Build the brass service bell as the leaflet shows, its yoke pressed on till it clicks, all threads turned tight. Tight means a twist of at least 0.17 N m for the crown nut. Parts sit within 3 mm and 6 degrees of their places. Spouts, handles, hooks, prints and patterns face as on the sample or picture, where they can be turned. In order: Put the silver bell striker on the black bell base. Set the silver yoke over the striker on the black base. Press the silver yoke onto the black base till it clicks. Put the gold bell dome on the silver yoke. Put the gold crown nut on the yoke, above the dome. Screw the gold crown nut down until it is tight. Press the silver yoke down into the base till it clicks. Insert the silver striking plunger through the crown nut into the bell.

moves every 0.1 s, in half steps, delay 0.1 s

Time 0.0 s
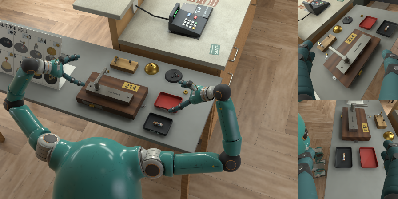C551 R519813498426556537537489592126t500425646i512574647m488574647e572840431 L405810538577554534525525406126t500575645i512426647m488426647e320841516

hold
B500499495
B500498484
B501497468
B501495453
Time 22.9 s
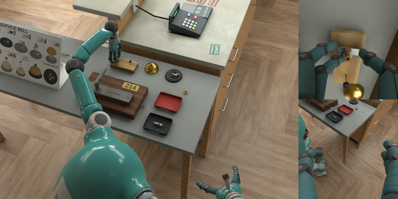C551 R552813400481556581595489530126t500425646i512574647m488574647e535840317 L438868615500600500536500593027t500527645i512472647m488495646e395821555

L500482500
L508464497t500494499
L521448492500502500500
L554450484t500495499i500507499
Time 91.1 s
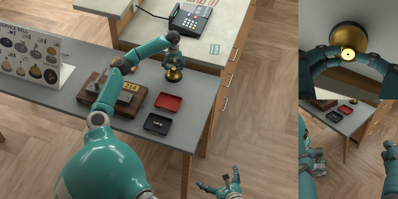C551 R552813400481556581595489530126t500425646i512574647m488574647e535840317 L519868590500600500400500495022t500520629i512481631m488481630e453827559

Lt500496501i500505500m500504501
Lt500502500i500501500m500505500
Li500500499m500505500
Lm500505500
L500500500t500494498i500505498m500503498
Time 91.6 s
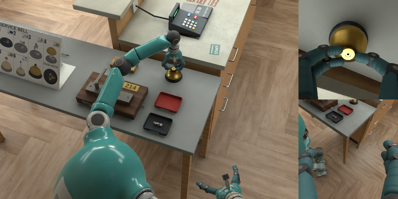C551 R552813400481556581595489530126t500425646i512574647m488574647e535840317 L519868590500600500400500495018t500521629i512483630m488487631e453827559

Lt500486493i500511495m500509494
Lt500485492i500512494m500510493
Lt500485492i500513494m500511493
Lt500483490i500516492m500514492
Lt500482489i500517491m500515491
Lt500480486i500519489m500517489
L500502500500506500500t500477482i500522486m500520486
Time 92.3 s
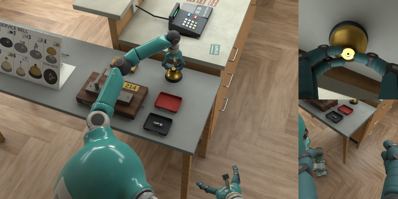C551 R552813400481556581595489530126t500425646i512574647m488574647e535840317 L519868590500600500400500495015t500518629i512483631m488488631e453827559

L503506499500534500500t500477483
L503508499500564500500t500480486i500520489m500517489
L503510499500578500500t500479485i500520488m500518488
L503512499502582501500t500477483i500522486m500520486
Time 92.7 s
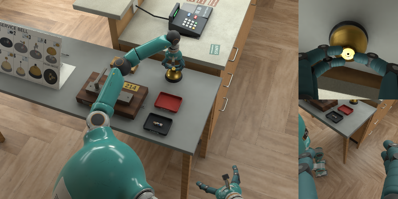C551 R552813400481556581595489530126t500425646i512574647m488574647e535840317 L519868590501600500404501527015t500518629i512483631m488488631e454827559

L504512497501582503500t500476482i500523485
L504514497501582503500
L504514497500582500500
L502514496500582500500
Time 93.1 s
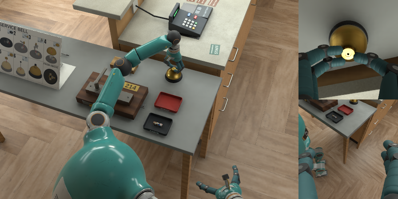C551 R552813400481556581595489530126t500425646i512574647m488574647e535840317 L519868590501600500436500577015t500518629i512483630m488488631e454828559

L502514496501582503500
L502514496501582503500
L502514496500582500500
L502514496500582500500
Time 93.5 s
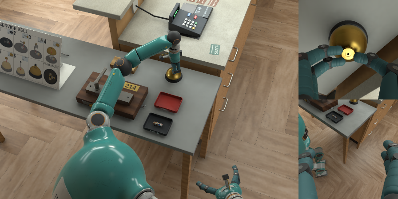C551 R552813400481556581595489530126t500425646i512574647m488574647e535840317 L520868590501600500491500600015t500518629i512483630m488488631e454828559

L500516496501582503500
L500516496501584503500
L499516497499582502500
L499516497500582500500
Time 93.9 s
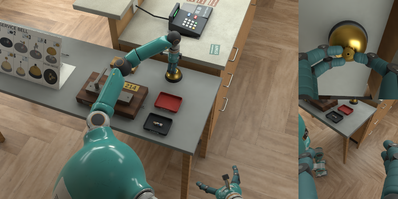C551 R552813400481556581595489530126t500425646i512574647m488574647e535840317 L520868589501600500550500587015t500518629i512483630m488488631e454828559

L499516497502582501500
L499516497501582503500
L499516497499582502500
L499516497499582502500
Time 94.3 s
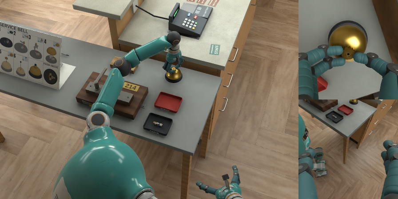C551 R552813400481556581595489530126t500425646i512574647m488574647e535840317 L519868589501600500590499543015t500518629i512483630m488488630e453829560

L498518499502584501500
L498518499502584501500
L498518499499582502500
L498518499499582502500
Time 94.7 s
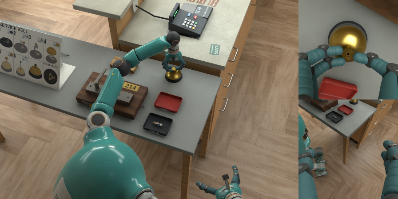C551 R552813400481556581595489530126t500425646i512574647m488574647e535840317 L519868589501600500599499483015t500518629i512483630m488488630e453829560

L498518499501582503500
L497518501501582503500
L497518501499582502500
L497518501499582502500
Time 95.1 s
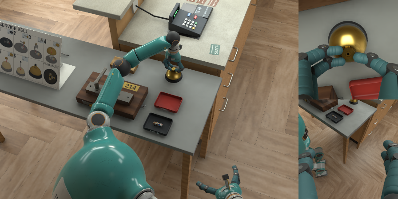C551 R552813400481556581595489530126t500425646i512574647m488574647e535840317 L518868589501600500572499430015t500517629i512483630m488488630e452829560

L499518502502582501500
L499518502502582501500
L499516502499582502500
L499516502499582502500
